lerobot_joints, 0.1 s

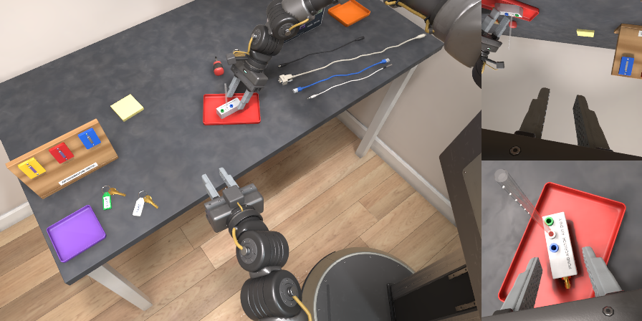R joints 81 63 -119 76 -24 16 -109, 570 -505 41, 40 32 -86, 63 -78 0, 51. L joints 38 8 -50 95 -24 -29 37, 584 -135 208, 52 -82 -24, 85 52 8, 30. Torso joints 783. Camera 502 226 888, 4 -52 -86, -100 -7 0
{"right_j1.pos": 81.4, "right_j2.pos": 63.5, "right_j3.pos": -119.2, "right_j4.pos": 76.4, "right_j5.pos": -23.8, "right_j6.pos": 15.7, "right_j7.pos": -108.5, "right_grip.pos": 46, "left_j1.pos": 38.0, "left_j2.pos": 7.6, "left_j3.pos": -50.1, "left_j4.pos": 95.4, "left_j5.pos": -24.3, "left_j6.pos": -28.7, "left_j7.pos": 37.3, "left_grip.pos": 28, "t1.pos": 782.7}

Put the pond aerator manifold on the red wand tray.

{"right_j1.pos": 87.3, "right_j2.pos": 68.2, "right_j3.pos": -119.1, "right_j4.pos": 81.5, "right_j5.pos": -29.5, "right_j6.pos": 15.4, "right_j7.pos": -109.7, "right_grip.pos": 46, "left_j1.pos": 38.0, "left_j2.pos": 7.6, "left_j3.pos": -50.1, "left_j4.pos": 95.5, "left_j5.pos": -24.3, "left_j6.pos": -28.7, "left_j7.pos": 37.3, "left_grip.pos": 28, "t1.pos": 782.8}
